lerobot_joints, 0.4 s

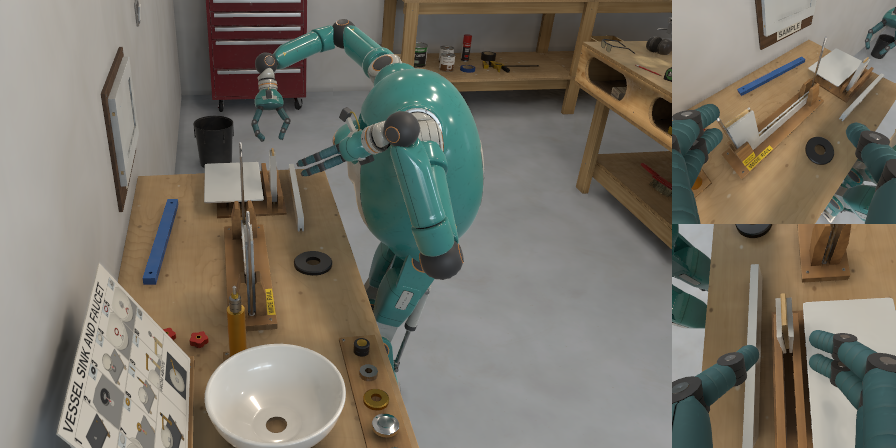R joints 71 91 -70 109 -50 64 -164, 384 -259 220, -8 58 -81, 99 12 -1, 43, tips 0 -30 145, 12 30 147, -12 30 146. L joints -1 60 75 134 -59 98 -92, 242 360 433, 64 -55 -54, -66 -75 0, 109, tips 0 64 145, 12 -63 147, -12 -63 147. Torso joints 484. Base. Camera 299 1714 1069, -6 -86 -51, -100 5 3
{"right_j1.pos": 70.5, "right_j2.pos": 90.9, "right_j3.pos": -69.6, "right_j4.pos": 109.3, "right_j5.pos": -49.6, "right_j6.pos": 63.9, "right_j7.pos": -163.8, "right_grip.pos": 34, "right_thumb_x.pos": 0.0, "right_thumb_y.pos": -30.4, "right_thumb_z.pos": 145.2, "right_index_x.pos": 11.5, "right_index_y.pos": 29.5, "right_index_z.pos": 146.5, "right_middle_x.pos": -11.5, "right_middle_y.pos": 29.7, "right_middle_z.pos": 146.4, "left_j1.pos": -0.8, "left_j2.pos": 59.8, "left_j3.pos": 75.0, "left_j4.pos": 134.1, "left_j5.pos": -59.5, "left_j6.pos": 98.2, "left_j7.pos": -91.5, "left_grip.pos": 87, "left_thumb_x.pos": 0.0, "left_thumb_y.pos": 63.7, "left_thumb_z.pos": 145.5, "left_index_x.pos": 11.5, "left_index_y.pos": -62.5, "left_index_z.pos": 146.8, "left_middle_x.pos": -11.5, "left_middle_y.pos": -62.5, "left_middle_z.pos": 146.8, "t1.pos": 483.7, "forward.pos": 0.0, "left.pos": 0.0, "turn_left.pos": 0.0}

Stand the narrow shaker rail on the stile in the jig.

{"right_j1.pos": 69.7, "right_j2.pos": 88.9, "right_j3.pos": -70.4, "right_j4.pos": 110.9, "right_j5.pos": -52.8, "right_j6.pos": 60.7, "right_j7.pos": -161.4, "right_grip.pos": 22, "right_thumb_x.pos": 0.0, "right_thumb_y.pos": -23.2, "right_thumb_z.pos": 144.2, "right_index_x.pos": 11.5, "right_index_y.pos": 22.8, "right_index_z.pos": 146.0, "right_middle_x.pos": -11.5, "right_middle_y.pos": 23.5, "right_middle_z.pos": 145.9, "left_j1.pos": -0.8, "left_j2.pos": 59.8, "left_j3.pos": 75.0, "left_j4.pos": 134.1, "left_j5.pos": -59.5, "left_j6.pos": 98.2, "left_j7.pos": -91.5, "left_grip.pos": 87, "left_thumb_x.pos": 0.0, "left_thumb_y.pos": 64.2, "left_thumb_z.pos": 145.9, "left_index_x.pos": 11.5, "left_index_y.pos": -62.9, "left_index_z.pos": 146.7, "left_middle_x.pos": -11.5, "left_middle_y.pos": -62.9, "left_middle_z.pos": 146.7, "t1.pos": 483.7, "forward.pos": 0.0, "left.pos": 0.2, "turn_left.pos": 0.0}
